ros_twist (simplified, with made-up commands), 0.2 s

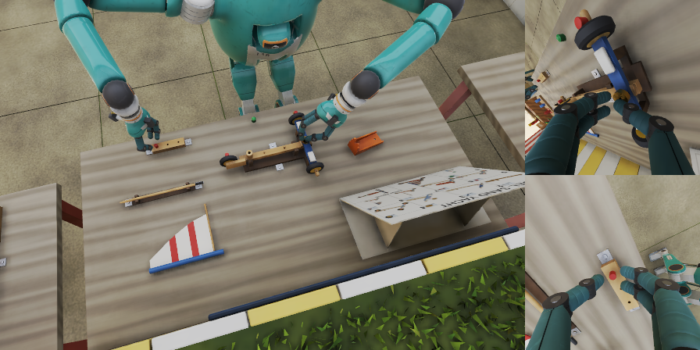R 377 -482 856, 0 1 -100, -91 42 0, 22, tips 0 -21 146, 12 19 147, -12 19 146. L 509 -6 890, 2 -58 -82, 51 71 -49, 3, tips 0 10 145, 12 -10 147, -12 -10 147. Base. Camera 940 -260 1715, -38 10 -92, 26 97 0

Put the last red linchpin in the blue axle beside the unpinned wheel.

right_twist: {linear: {x: -0.006, y: -0.007, z: -0.049}, angular: {x: 0.00, y: 0.00, z: -0.04}}
right_gripper: {position: 0.022}
right_thumb: {thumb_x: 0.000, thumb_y: 0.000, thumb_z: 0.000}
right_index: {index_x: 0.000, index_y: 0.000, index_z: 0.000}
right_middle: {middle_x: 0.000, middle_y: 0.000, middle_z: 0.000}
left_twist: {linear: {x: 0.000, y: 0.000, z: 0.000}, angular: {x: 0.00, y: 0.00, z: 0.00}}
left_gripper: {position: 0.016}
left_thumb: {thumb_x: 0.000, thumb_y: 0.000, thumb_z: 0.000}
left_index: {index_x: 0.000, index_y: 0.000, index_z: 0.000}
left_middle: {middle_x: 0.000, middle_y: 0.000, middle_z: 0.000}
cmd_vel: {linear: {x: 0.000, y: 0.000}, angular: {z: 0.00}}
